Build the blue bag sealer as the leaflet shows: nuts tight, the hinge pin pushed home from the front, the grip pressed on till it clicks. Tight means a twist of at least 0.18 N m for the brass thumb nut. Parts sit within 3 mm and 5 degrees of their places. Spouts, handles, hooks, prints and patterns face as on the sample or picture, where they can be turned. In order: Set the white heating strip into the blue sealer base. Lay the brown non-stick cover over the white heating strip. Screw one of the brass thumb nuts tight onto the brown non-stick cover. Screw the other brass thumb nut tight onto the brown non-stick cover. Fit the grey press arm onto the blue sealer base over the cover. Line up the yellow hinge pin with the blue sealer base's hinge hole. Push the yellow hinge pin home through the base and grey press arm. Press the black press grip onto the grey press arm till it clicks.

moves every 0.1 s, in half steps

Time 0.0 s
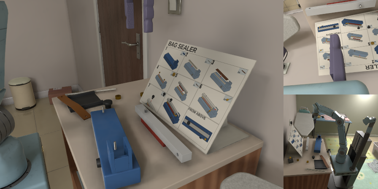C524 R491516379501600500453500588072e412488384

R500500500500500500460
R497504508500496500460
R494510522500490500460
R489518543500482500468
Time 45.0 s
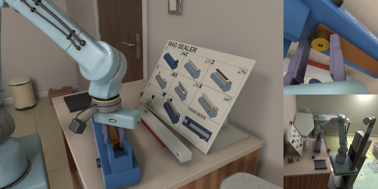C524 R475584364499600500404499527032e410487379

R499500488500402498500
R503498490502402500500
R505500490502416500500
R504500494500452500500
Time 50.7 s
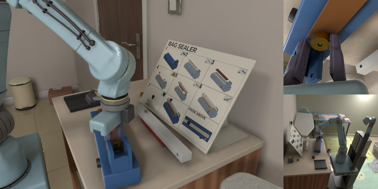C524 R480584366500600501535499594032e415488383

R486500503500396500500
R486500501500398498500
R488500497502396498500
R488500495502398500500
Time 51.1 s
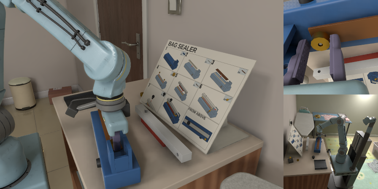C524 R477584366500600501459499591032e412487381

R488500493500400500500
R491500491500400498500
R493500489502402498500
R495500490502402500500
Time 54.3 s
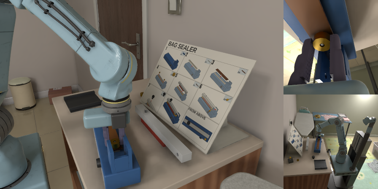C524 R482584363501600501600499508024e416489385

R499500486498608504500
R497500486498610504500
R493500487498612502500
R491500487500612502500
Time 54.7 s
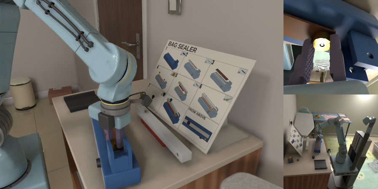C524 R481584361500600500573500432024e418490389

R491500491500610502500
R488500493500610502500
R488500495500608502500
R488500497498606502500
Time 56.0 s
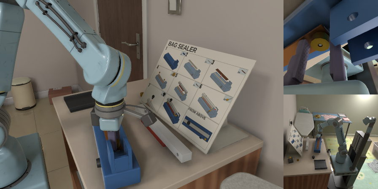C524 R479584359500600500497500400032e419490393

R512500503500400500500
R512500505500392500500
R512500507502390500500
R509500509502388500500
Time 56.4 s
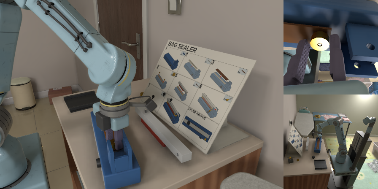C524 R481584360500600500569500428032e419490389

R509500513500388500500
R505500514500388500500
R501500514502388500500
R499500512502388500500
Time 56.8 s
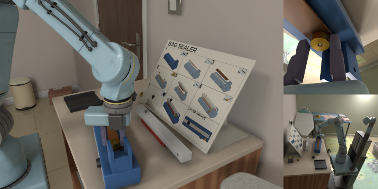C524 R482584363500600500600500504032e418489386

R497500512500392500500
R493500512500392500500
R491500511502394500500
R489500509502394500500
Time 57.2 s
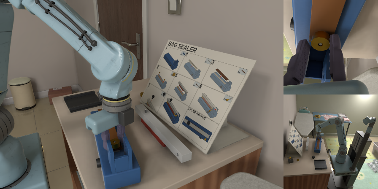C524 R481584365500600500565500576032e416489384

R487500507500394500500
R486500503500394498500
R488500501502396500500
R488498497502398500500
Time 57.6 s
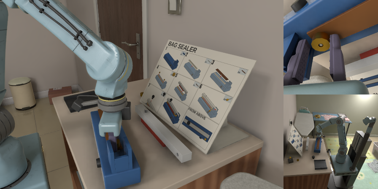C524 R478584366500600500491500600032e413488382

R488500495500400500500
R488500493500402498500
R490500493502402500500
R493500491502404500500
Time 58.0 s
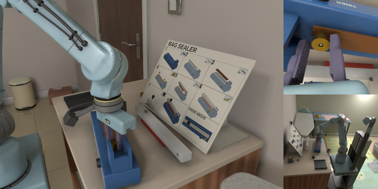C524 R476584365500600500426500567032e410487380

R495500490500404500500
R495500488500402500500
R499500488502402500500
R503500488502402500500
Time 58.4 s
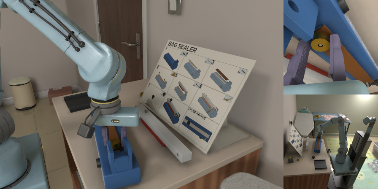C524 R475584363500600500400500500032e410487378

R505500490502414498500
R502500496500452498500
R502500498500484500500
hold
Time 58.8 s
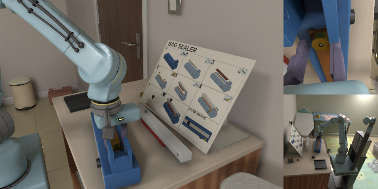C524 R476584361500600500408500460032e410487376

R500500500
R500500502500510500468
R500500504500534500500
R501500508500560500500
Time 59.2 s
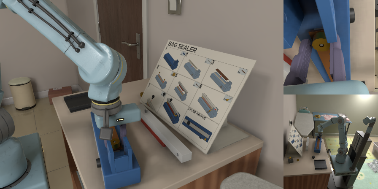C524 R476584362500600500404500471026e410487377

R501500510498582500500
R503500512498594500500
R505500510500598500500
R505500510500598500500
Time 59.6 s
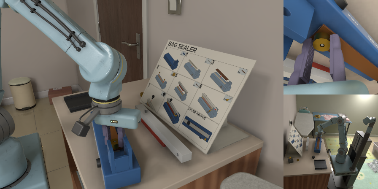C524 R476584364500600500407500536024e410487379

R507500509500598500500
R510500507500598500500
R512500507498600502500
R514500503498602502500
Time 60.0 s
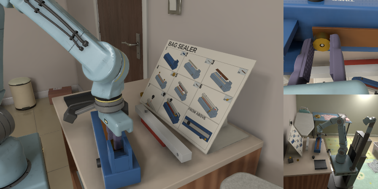C524 R477584365500600500455500589024e412488381

R514500501498604500500
R512500499498602500500
R512500497498604500500
R513500493498604500500
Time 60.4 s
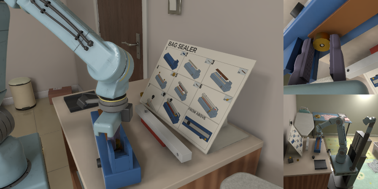C524 R479584366500600501531499595024e414488383

R511500491498606500500
R509500489498608502500
R507500486498608502500e512504505
R505500486496608502500
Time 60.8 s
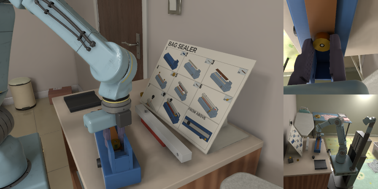C524 R481584364501600501590499545024e416489385

R503500486496608502500
R499500486498608502500
R497500486498610502500
R493500485498612504500
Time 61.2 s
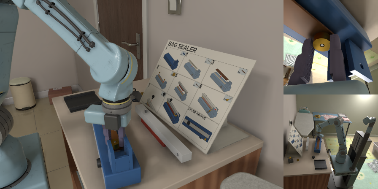C524 R482585362501600500594499465024e418489388

R491500487500614502500
R489500489500616502500
R487500491500614502500
R486500495500614502500
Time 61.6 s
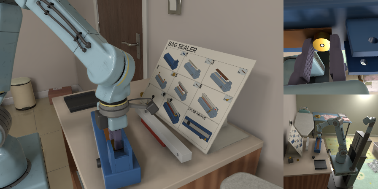C524 R480585360501600500535500406024e418490391

R486500497500612502500
R488500499500584502500
R494500502500538502500
hold
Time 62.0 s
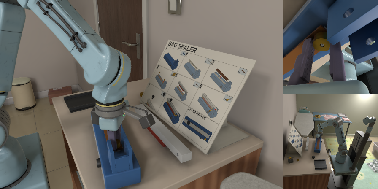C524 R478585360500600500477500403024e419490395

R498500500
R498500500500500502510
R498500500500500502507
R498500498
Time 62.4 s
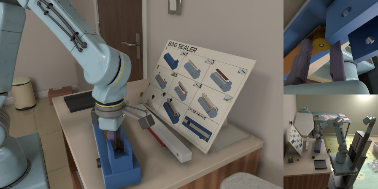C524 R478585360500600500477500403032e419490395

R500500496500482500500
R504500496500454500500
R508500499502424500500
R512500501502402500500
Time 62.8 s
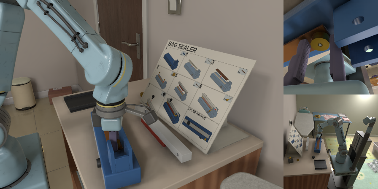C524 R479585359500600500509500400032e419490393

R514500503502392500500
R514500507500388500500
R511500511500388500500
R507500513502388500500
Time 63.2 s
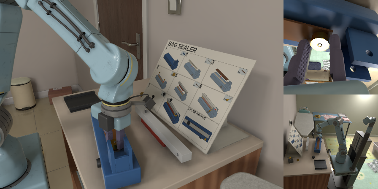C524 R482585361500600500580500440032e419490389

R505500512502388500500
R503500512502388500500
R499500514502388500500
R497500514502388498500
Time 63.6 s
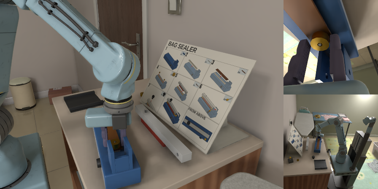C524 R482585363499600500598500520032e418490386

R493500512500390498500
R491500511500392500500
R489500509500392500500
R488500505502394500500
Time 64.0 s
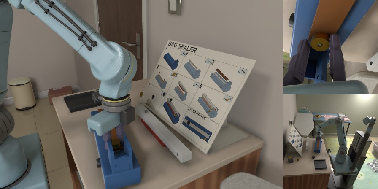C524 R481585366500600500551500586032e415488383

R488500503502396500500
R488500501500396500500
R488500499500396500500
R488500497502398500500
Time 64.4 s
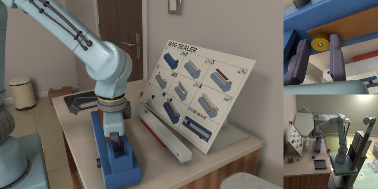C524 R478585366500600500476500597032e413488381

R488500495502398500500
R489498491500400498500
R491500491500400498500
R493500489502402500500
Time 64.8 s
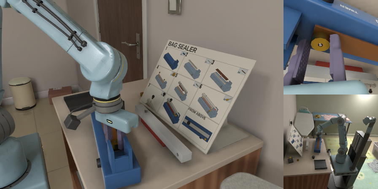C524 R476585365500600500415500553032e410487379

R497500488502404500500
R499500488502402500500
R503500488500402500500
R505500490500412500500
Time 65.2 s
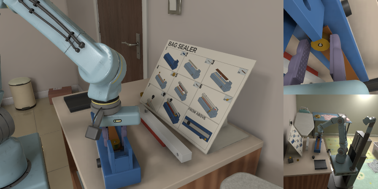C524 R475585362500600500401500483032e410487377

R504500494502446500500
hold
R500500500500498500500
hold
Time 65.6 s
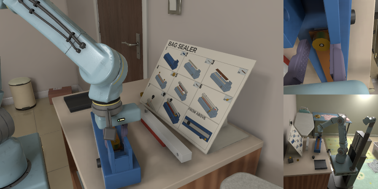C524 R476585361500600500408500460032e411487376

R500500502500506500469
R500500504500532498500
R500500506498560498500
R499500508498580500500
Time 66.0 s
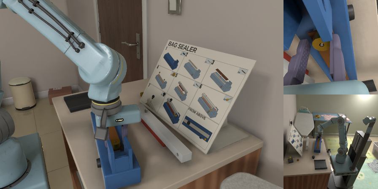C524 R476585362501600500402500483032e410487377

R501500510500592500500
R503500510500596500500
R505500510500596500500
R507502509498598500500
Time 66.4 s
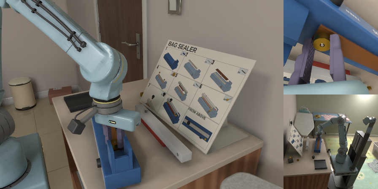C524 R476585364500600500414500551024e411487379

R507506509498598500500
R510508507500598500500
R512512505500600500500
R512516503500600500500
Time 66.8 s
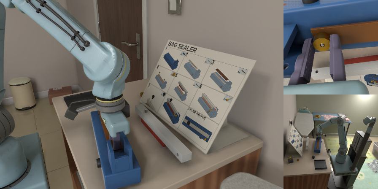C524 R478585366500600500471500596024e412488381

R512516499500604500500
R512516497500606502500
R512516495500606502500
R511516493500608500500e520508503
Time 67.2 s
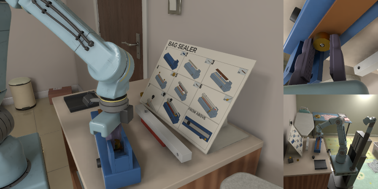C524 R480585365500600500548500588024e415488384

R509516491500608500500
R507516488500606500500
R505516486500608500500
R503516486500612500500
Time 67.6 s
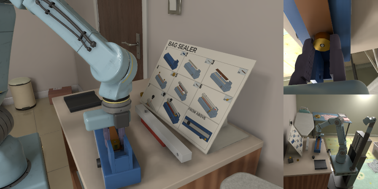C524 R482585364501600500597500526024e417489386

R501516486500614500500
R497516486500612500500
R495516488500612500500
R493516487500612500500
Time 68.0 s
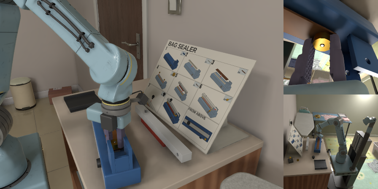C524 R481585361501600500583499444024e418490389

R491516489498612502500
R489516491498612502500
R486516495498612500500
R486516497498612500500
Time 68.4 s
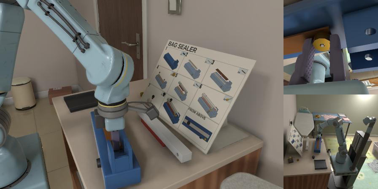C524 R479585360501600500513500401024e419490394

R490510499498580502500
R494502500498534502500
R496500500
hold
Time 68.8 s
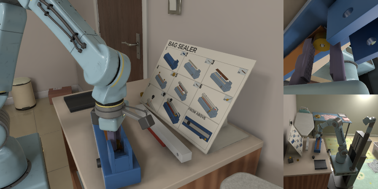C524 R478585360501600500477500403023e419491396

hold
R498500498500498502510
R498500496500494502508
R502500494500470500500
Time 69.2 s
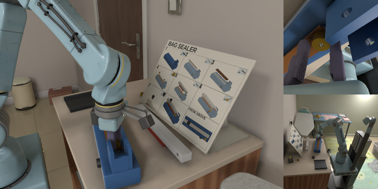C524 R478585359500600500481500402032e419491396

R506500496500444500500
R510500499500418500500
R512500503500396500500
R512500505500390500500
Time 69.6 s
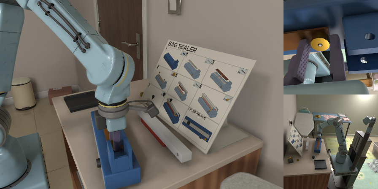C524 R480585359500600500546500411032e419490392

R512500507500388500500
R509502511502390500500
R507500513502390500500
R505500512500388500500
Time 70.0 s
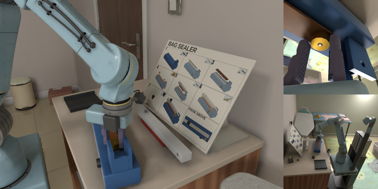C524 R482585362500600500597500475032e419490388

R501500514500388500500
R497500514500390500500
R495500514500388500500
R493502512500390500500
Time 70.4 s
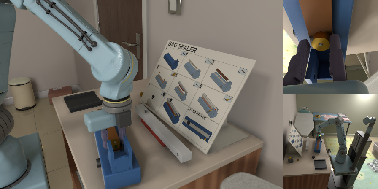C524 R482585365500600500583500556032e417489385

R493500510500392500500
R489500507500394500500
R488500505500394500500
R488500503502398500500
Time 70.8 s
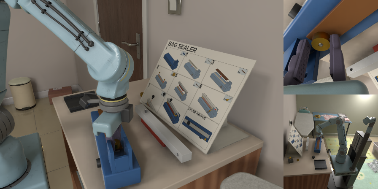C524 R479585366501600500517500598032e414488383

R488500501500398502500
R486500499500398500500
R488500497502400500500
R488500493500400500500
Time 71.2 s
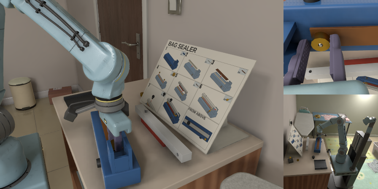C524 R477585366500600500445500583032e412487381

R491500491500402500500
R493500489500402500500
R497500488502402500500
R499500490502404500500
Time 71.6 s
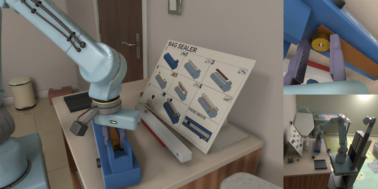C524 R475585363500600500403500524032e410487379

R501500492500438500500
R502500498500474500500
hold
R500500500
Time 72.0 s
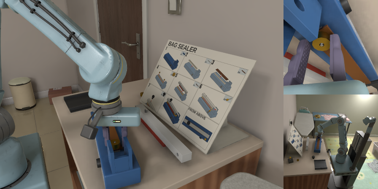C524 R476585363500600500400500504032e410487378

R500500500500504500469
R500500502500524500500
R502500504500550500500
R504500506500574500500
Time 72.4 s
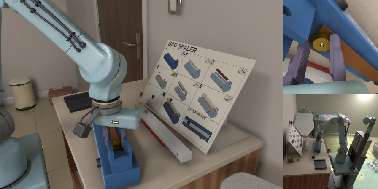C524 R476585363500600500405500530031e410487378

R505500508500588500500
R507500511498596500500
R509502509498600500500
R512502507500602500500
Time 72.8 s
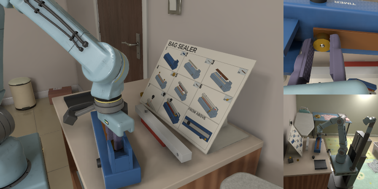C524 R477585365500600500448500586024e411487380

R514506505500602500500
R514508503498598500500
R510510501498572500500
R508512499500548500500
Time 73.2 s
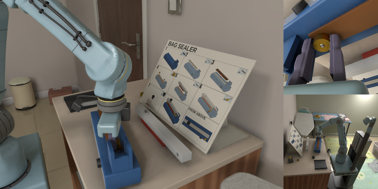C524 R478585366500600500508500600024e413488383

R506512496500536500500
R500500500500486500500
hold
R500500500500488500500
